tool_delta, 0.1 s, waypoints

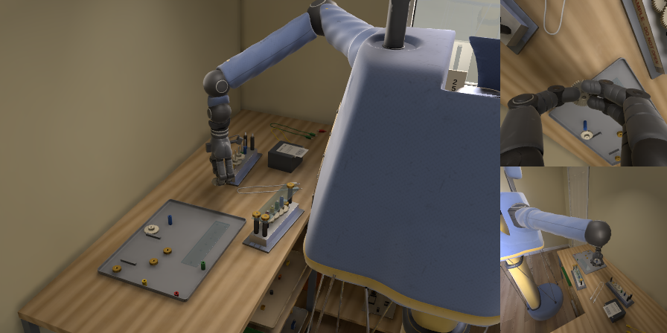R -98 996 1623, 0 100 -1, 39 0 -92, 5, tips 0 -17 158, 15 5 158, -15 17 161. Base. Camera 1127, 0 50 87, 100 -1 0

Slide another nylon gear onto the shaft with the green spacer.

R553425499501500483495t500503498i500500500m500494497 B500500500
